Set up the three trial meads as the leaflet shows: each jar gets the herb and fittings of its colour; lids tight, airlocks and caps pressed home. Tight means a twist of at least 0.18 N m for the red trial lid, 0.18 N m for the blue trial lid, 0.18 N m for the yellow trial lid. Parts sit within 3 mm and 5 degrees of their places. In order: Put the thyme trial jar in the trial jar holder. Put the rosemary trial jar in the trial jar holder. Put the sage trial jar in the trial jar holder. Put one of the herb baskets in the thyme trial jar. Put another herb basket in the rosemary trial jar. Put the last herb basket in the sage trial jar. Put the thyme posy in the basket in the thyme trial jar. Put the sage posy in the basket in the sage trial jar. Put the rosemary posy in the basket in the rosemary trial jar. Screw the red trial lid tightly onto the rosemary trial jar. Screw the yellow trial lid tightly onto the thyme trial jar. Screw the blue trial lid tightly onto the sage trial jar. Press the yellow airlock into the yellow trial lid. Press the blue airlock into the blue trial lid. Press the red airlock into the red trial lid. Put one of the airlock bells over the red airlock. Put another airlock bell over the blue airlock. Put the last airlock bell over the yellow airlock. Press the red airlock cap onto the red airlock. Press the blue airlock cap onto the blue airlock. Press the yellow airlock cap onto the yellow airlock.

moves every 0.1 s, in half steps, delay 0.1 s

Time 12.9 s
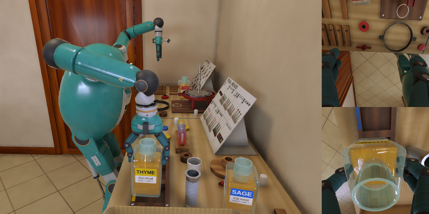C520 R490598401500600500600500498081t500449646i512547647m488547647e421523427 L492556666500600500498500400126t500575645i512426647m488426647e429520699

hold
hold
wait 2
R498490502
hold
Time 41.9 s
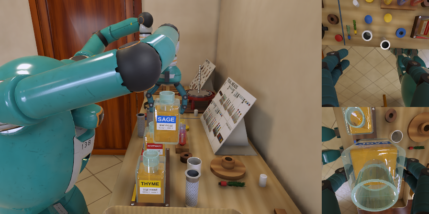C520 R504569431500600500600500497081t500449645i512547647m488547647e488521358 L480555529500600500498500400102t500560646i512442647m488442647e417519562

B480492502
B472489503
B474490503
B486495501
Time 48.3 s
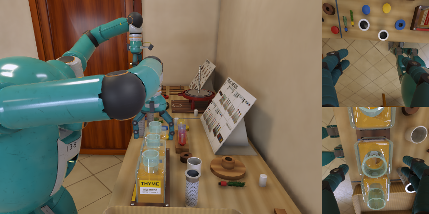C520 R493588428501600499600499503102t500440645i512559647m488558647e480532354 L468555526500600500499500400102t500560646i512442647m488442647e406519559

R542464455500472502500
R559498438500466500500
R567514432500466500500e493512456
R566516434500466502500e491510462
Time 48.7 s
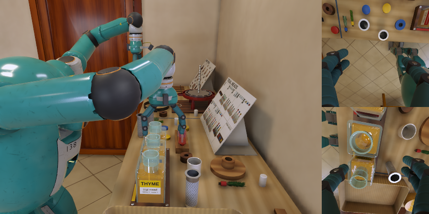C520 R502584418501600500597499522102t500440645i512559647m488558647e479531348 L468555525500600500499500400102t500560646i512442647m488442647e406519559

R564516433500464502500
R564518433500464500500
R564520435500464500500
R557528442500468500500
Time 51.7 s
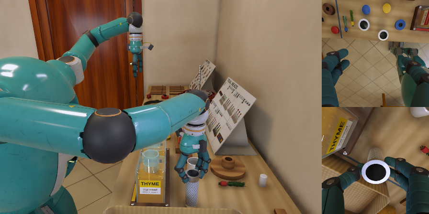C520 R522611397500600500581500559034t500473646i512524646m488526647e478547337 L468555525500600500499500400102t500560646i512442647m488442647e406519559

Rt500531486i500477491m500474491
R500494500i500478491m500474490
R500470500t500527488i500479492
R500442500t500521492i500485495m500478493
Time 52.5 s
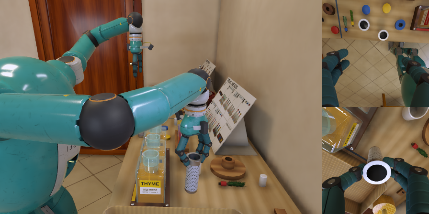C520 R522591397500600500581500559029t500477644i512521645m488525646e477535338 L468555525500600500499500400102t500560646i512442647m488442647e406519559

R496394499t500530486i500478492m500471489e494446511
R487400502e490448508
R458416506
R427440510
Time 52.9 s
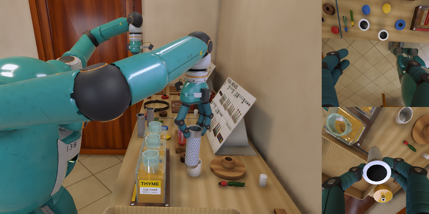C520 R521571397500600500581500559029t500477644i512521645m488525646e476526339 L468555525500600500499500400102t500560646i512442647m488442647e406519559

R410454510500500500500e475460471
R404460511e469450469
R400466510
R411480509
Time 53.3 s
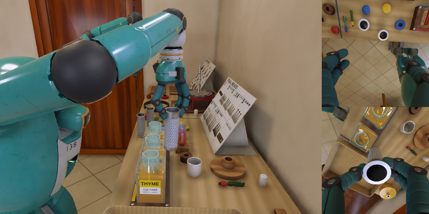C520 R500559400501600500581500559029t500477644i512521646m488525646e469516332 L468555525500600500499500400102t500560646i512442647m488442647e406519559

R446512505
R483538503
R500532502t500526489i500480493m500474490
Rt500521492i500485495m500478492
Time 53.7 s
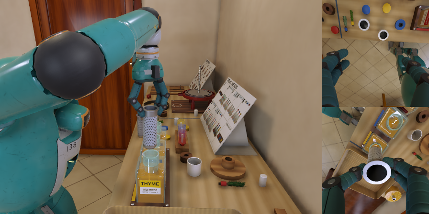C520 R490561401500600500581500559029t500477644i512521646m488525646e469516330 L468555525500600500499500400102t500560646i512442647m488442647e406519559

Rt500520493m500478493
hold
Rt500521492m500479493
R500502500500500498500
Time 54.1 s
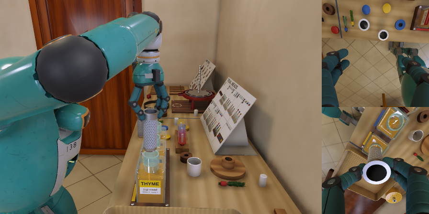C520 R491562401500600500581500559029t500476645i512521646m488525646e469517330 L468555525500600500499500400102t500560646i512442647m488442647e406519559

R498502500501500496500
R498504500501500496500
R498506500501500496500
R498510498
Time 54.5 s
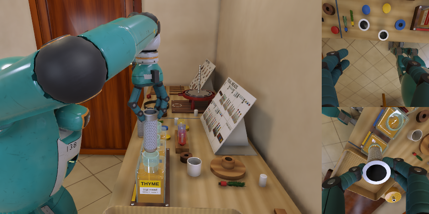C520 R490563401502600500581498559029t500476645i512521646m488525646e469517329 L468555525500600500499500400102t500560646i512442647m488442647e406519559

R498510498500500498500
R500512500500500498500
R500512500
R500512500
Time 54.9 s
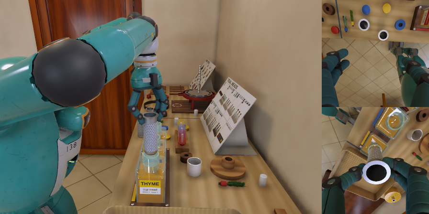C520 R490565401504600501581496559029t500476645i512521646m488525646e469518329 L468555525500600500499500400102t500560646i512442647m488442647e406519559

R500510500
R500506500
R500502500
hold
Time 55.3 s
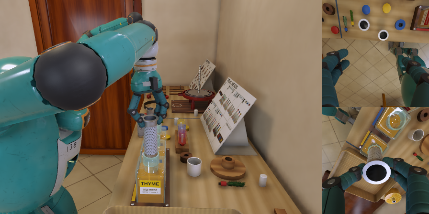C520 R490567401504600501581497559029t500476645i512521646m488525646e469519328 L468555525500600500499500400102t500560646i512442647m488442647e406519559

hold
R500512500
R500528500
R500548500
R500560500
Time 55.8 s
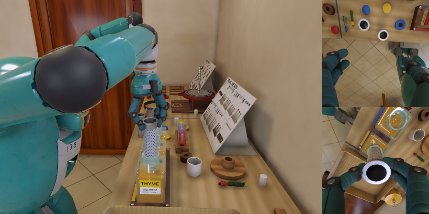C520 R490570401504600501581496559029t500476645i512521646m488525646e469521328 L468555525500600500499500400102t500560646i512442647m488442647e406519559

R502564500e505524497
R502562500
R500550500t500523491m500477492
R500538500t500522491m500478492
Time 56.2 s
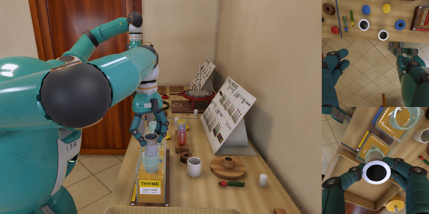C520 R490584401504600501581497559029t500476645i512521646m488525646e470526327 L468555525500600500499500400102t500560646i512442647m488442647e405519559

R500522500t500521492i500486496m500479493
R500512500
R500506500
hold
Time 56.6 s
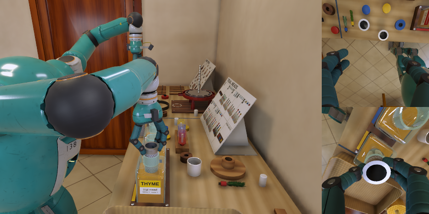C520 R490590401504600501581496559029t500476645i512521646m488525646e471530327 L468555525500600500499500400102t500560646i512442647m488442647e406519559

hold
hold
Rt500511497i500493498m500489497 L507502506500496500500t500491500i500508500m500508500
Rt500501500i500499500m500499500 L518510512500492500500t500487500i500511500m500511500
R500500500t500498500i500501500m500501500 L529544518500490500500i500511500m500511500
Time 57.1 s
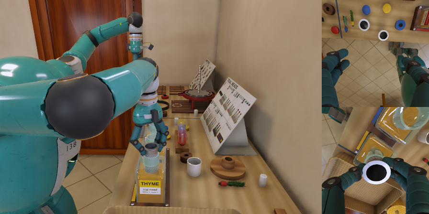C520 R490590401504600501581497559030t500476645i512521646m488525647e471530327 L469555526500600500501500400094t500556646i512445647m488445647e406519559

Rt500498500i500503500m500503500 L534582523500488500500i500511500m500511500
Rt500497500i500504500m500504500 L536600526500488500500t500497500i500510500m500510500
R500494500t500492500i500510500m500508500 L536602526500486500500t500497500i500505500m500505500
R500472500t500488500i500513500m500511500 L536602524500486498500t500494500i500505500m500505500
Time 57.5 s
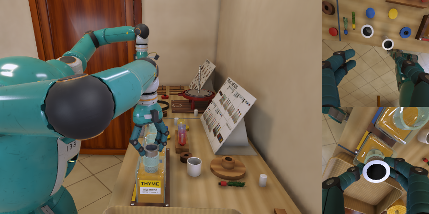C520 R490590401504600501581496559036t500473645i512524646m488528647e471530327 L476570531499600500509500400074t500547646i512456647m488456647e408520559

R499446496t500489500m500508500 L536598524500488498500t500501500
R491426476t500494500m500504500 L529582520500490498500t500490499i500512499m500512499
R483422452t500498500 L522562515500492498500t500496500i500501500m500501500
R476432428500498502500 L511534506500494498500t500489499i500507499m500507499
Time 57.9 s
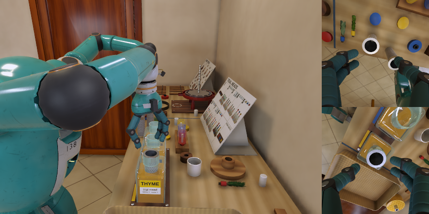C520 R490580399504600501581496559058t500461645i512536646m488537647e469525325 L483591536499600500518500402065t500544646i512462647m488462647e413523559

R471450411t500501500 Lt500501500i500496500m500495500
R468458404498498502500e428480424 Lt500502500
R467464402
R467466402500498502500 Lm500498500
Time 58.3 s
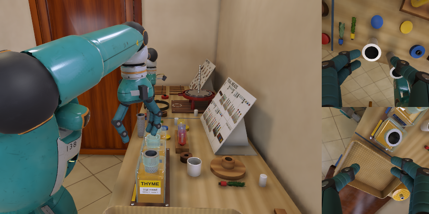C520 R483566378503600500580497560058t500462645i512537646m488537647e451519307 L484595537500600500520500402060t500539645i512463646m488462646e415524559

R467468400
R469470402 Li500499500
R469472400497500504500
R469472400497498504500
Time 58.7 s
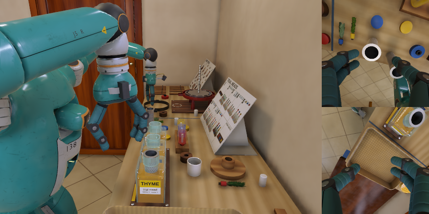C520 R476559356503600501579497561057t500462645i512537646m488537647e431519294 L484595537500600500520500402062t500540646i512462646m488461646e415524559

R469472400
R467474402
R467476400500498502500
R468478398
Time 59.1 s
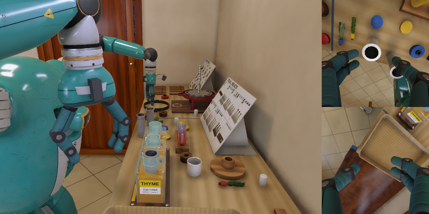C520 R469553334502600500579498562057t500462645i512537646m488537647e410519289 L484595537500600500520500402062t500540646i512461646m488461646e415524559

R468486404
R477508430498500502500
R488528459e467508500
R496522481
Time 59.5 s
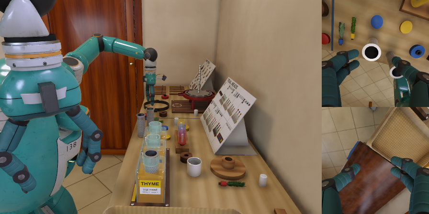C520 R464552317501600501578499562057t500462645i512537646m488537647e399519288 L484595537500600500520500402062t500540646i512461646m488461646e415524559

R499508496
hold
hold
L494524507
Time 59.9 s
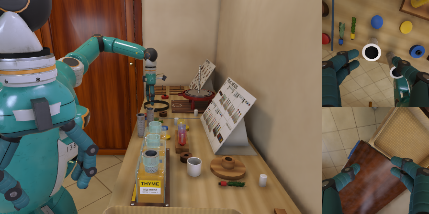C520 R463555315501600500578500562057t500462645i512537646m488537647e396520288 L484595537500600500520500402062t500540646i512461646m488461646e415524559

L491546513500502502500
L492554511
L497550504500500500500
L500540500
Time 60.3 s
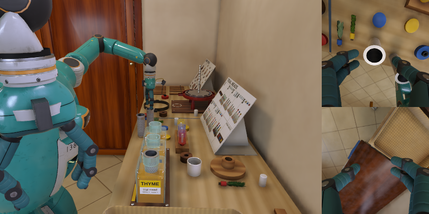C520 R463555315501600500578500562057t500462645i512537646m488537647e396520288 L483603538499600500519500402062t500540646i512461646m488461646e415525559

L500528500
L500516500
L500512500
hold
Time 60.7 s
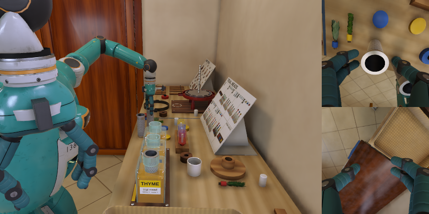C520 R463555315501600500578500562057t500462645i512537646m488537647e396520288 L483609539499600500520500402062t500540646i512461646m488461646e416526560

hold
hold
Lt500492500i500508500m500508500
Lt500488500i500512500m500512500
Lt500488500i500512500m500512500
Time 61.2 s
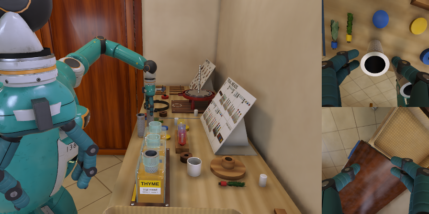C520 R463555315501600500578500562057t500462645i512537646m488537647e396520288 L483610539499600500520500402060t500539646i512462646m488462646e417527560

Lt500488500i500512500m500512500
Lt500497500i500501500m500501500
Lt500491498i500507499m500507499
Lt500479492i500515495m500516495
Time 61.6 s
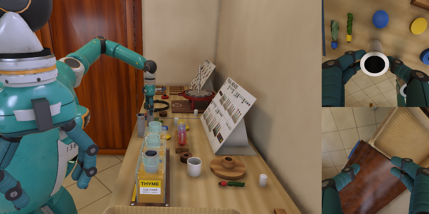C520 R463555315501600500578500562057t500462645i512537646m488537647e396520288 L483610539500600500520500402036t500527646i512474647m488474647e417527560

Lt500469485i500524491m500525491
L500486500t500470485i500524490m500525490
L500458500t500470486i500525491m500526490
L500428500
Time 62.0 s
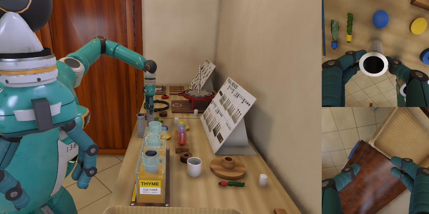C520 R463555315501600500578500562057t500462645i512537646m488537647e397520288 L483608539500600500520500402030t500523644i512476646m488475646e416526560

L500406500
L501396494
L501396484
L504414460
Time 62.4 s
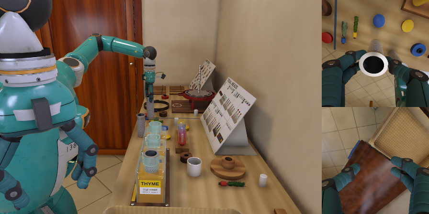C520 R463555315501600500578500562057t500462645i512537646m488537647e396520288 L483587538500600500520500402030t500523644i512476646m488475646e412522559

L508440428
L511458406e553502492
L512466398
L513466396
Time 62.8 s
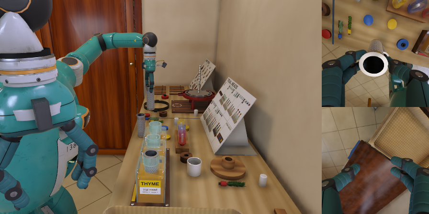C520 R463555315501600500578500562057t500462645i512537646m488537647e396520288 L485575524500600500520500402030t500522644i512476646m488475646e419523558

L511470396
L513466396
L513466396e581490461
L512468398
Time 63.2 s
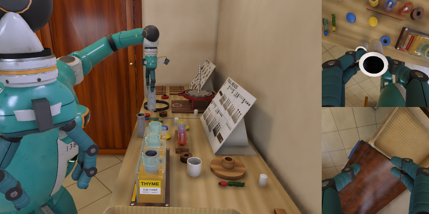C520 R463555315501600500578500562057t500462645i512537646m488537647e396519288 L487568501500600500520500402030t500522644i512476646m488475646e436523553

L511466396
L513468396
L513468396
L512470398e564476423
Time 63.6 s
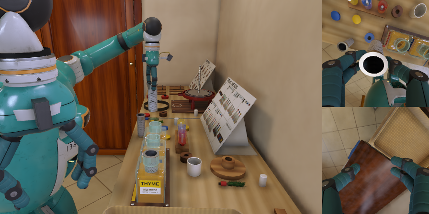C520 R463555315501600500578500562057t500462645i512537646m488537647e396519288 L490561479500600500520500402030t500522644i512476646m488475646e454521540

L510472398
L508492418
L504528458
L502540490
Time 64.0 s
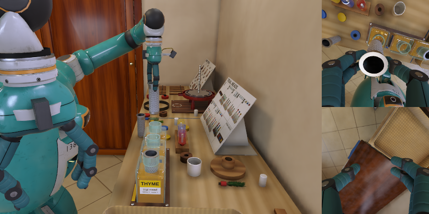C520 R463555315501600500578500562057t500462645i512537646m488537647e396519288 L493556458500600500520500402030t500522644i512476646m488475646e466517524

hold
L500504502
hold
hold
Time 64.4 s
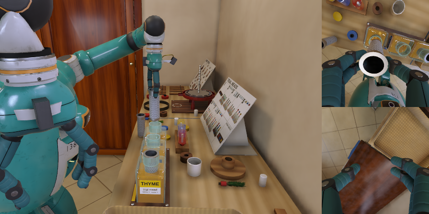C520 R463555315501600500578500562057t500462645i512537646m488537647e396520288 L493561457500600500520500402030t500522644i512476646m488475646e467519524

L502500500
L502502498502500500500
L503504496504500501500
L503506496504500501500
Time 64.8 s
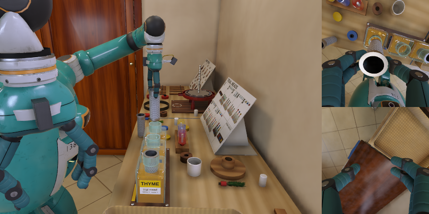C520 R463555315501600500578500562057t500462645i512537646m488537647e396520288 L493562456500600500520500402030t500522644i512476646m488475646e468519524

L503508496504500501500
L500510498t500472487i500526490m500527489
L500510498502500500500
L500510500502500500500
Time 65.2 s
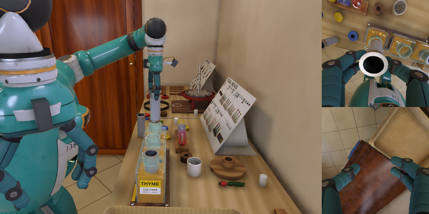C520 R463555315501600500578500562057t500462645i512537646m488537647e396520288 L494564456499600503520503402030t500523644i512476646m488476646e469520522

L500510500
L500512500
L500512500
hold
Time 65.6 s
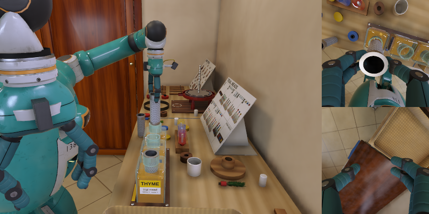C520 R463555315501600500578500562057t500462645i512537646m488537647e396520288 L494566456499600504520504402030t500523644i512477646m488476646e469521522

hold
hold
L500512500
L500528500
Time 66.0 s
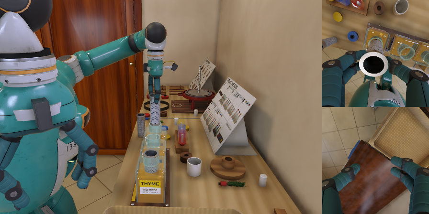C520 R463555315501600500578500562057t500462645i512537646m488537647e396519288 L494567456499600504520504402030t500523644i512477646m488476646e469521522

L500548500
L502560500
L500566500
L500562500
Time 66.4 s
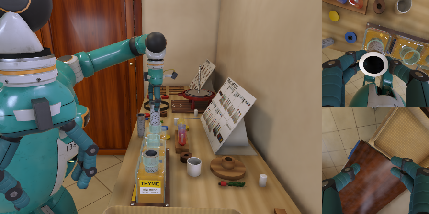C520 R463555315501600500578500562057t500462645i512537646m488537647e396520288 L494578456499600504520504402030t500523644i512477646m488476646e471527523

L500550500e504516503
L500534500
L500522500
L500512500
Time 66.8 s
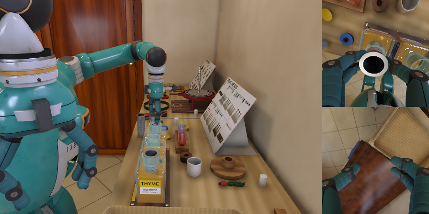C520 R463555315500600500578500562057t500462645i512537646m488537647e397520288 L494587456499600504520504402030t500523644i512477646m488476646e471530524

L500506500
hold
hold
Lt500478492i500520493m500521493
Lt500492498i500507498m500507498
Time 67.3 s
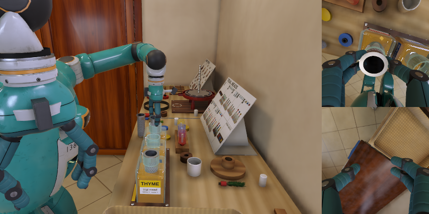C520 R463555315501600500578500562057t500462645i512537646m488537647e396520288 L494589456499600504520504402030t500523644i512477646m488476646e471531524

Lt500501500i500499500m500499500
Lt500502500i500498500m500498500
Lt500502499i500497500m500497500
Lt500503499i500496500m500496500
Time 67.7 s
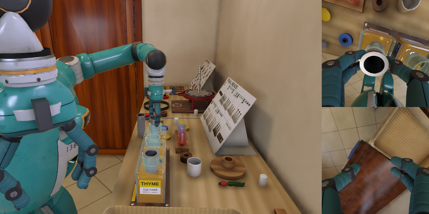C520 R463555315501600500578500562057t500462645i512537646m488537647e396520288 L494589456499600504520504402034t500525645i512475646m488474646e471531524

Lt500513500i500487500m500488500
Lt500517500m500488500
Lt500511501m500491500
hold
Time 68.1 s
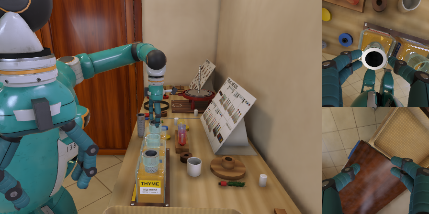C520 R463555315501600500578500562057t500462645i512537646m488537647e397520288 L494589456499600504520504402054t500536645i512465646m488465646e471531524

L500496500
L499476504
L495458515
L482466549498500500500
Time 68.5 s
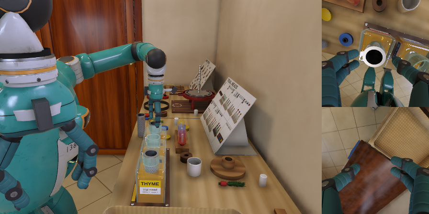C520 R463555315501600500578500562057t500462645i512537646m488537647e397520288 L494587456499600504520504402062t500540645i512462646m488461646e471530524

L470484586
L465500603
L465508603498500500500
L467510602
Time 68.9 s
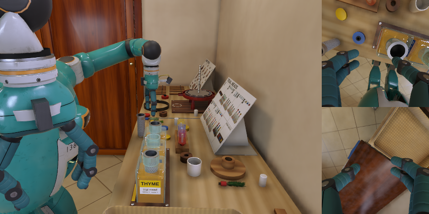C520 R463555315501600500578500562057t500462645i512537646m488537647e396520288 L487583475500600502520502402062t500540645i512462646m488461646e454528543

L468512600e399488567
L466514599
L466516599498500500500
L467522602
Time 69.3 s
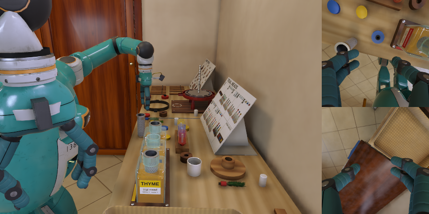C520 R463555315501600500578500562057t500462645i512537646m488537647e396520288 L480585496500600501520501402062t500540645i512462646m488461646e431525555

L469526594
L479536565500500500500
L489542533
L498528512
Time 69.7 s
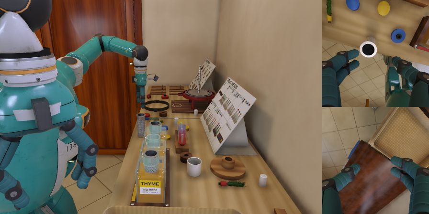C520 R463555315501600500578500562057t500462645i512537646m488537647e396520288 L474591513500600500520500402062t500540645i512461646m488461646e417523559

L500510502
hold
hold
L496522507498498500500
